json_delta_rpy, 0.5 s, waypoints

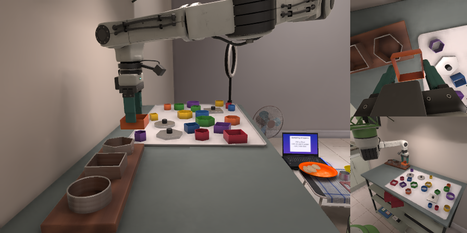R 815 234 118, 0 -1 -100, 20 -98 1, 67. Base. Camera 487 877 289, 29 -93 -25, -96 -29 -3

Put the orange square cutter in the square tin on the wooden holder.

{"arm": {"position": {"x": -6.8, "y": 146.1, "z": -1.8}, "rotation": {"roll": 0.3, "pitch": -0.1, "yaw": 4.0}, "grip": 0.69}, "base": {"forward": 0.1, "left": 0.2, "turn_left": 0.0}}
